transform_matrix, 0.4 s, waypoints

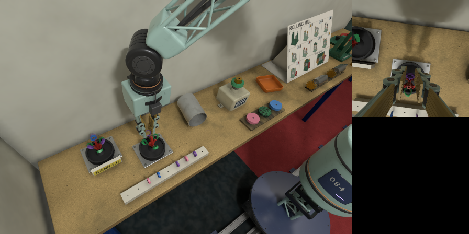R 694 -544 106, 2 -7 -100, -100 0 -2, 22. Camera 865 -146 718, -38 -50 -78, -84 54 5
matrix: -0.004 -1.000 0.016 0.694 -0.998 0.003 -0.069 -0.544 0.069 -0.016 -0.998 0.106; gripper: 0.022

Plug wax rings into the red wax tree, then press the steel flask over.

matrix: -0.004 -1.000 0.016 0.694 -0.998 0.003 -0.068 -0.544 0.068 -0.017 -0.998 0.105; gripper: 0.033
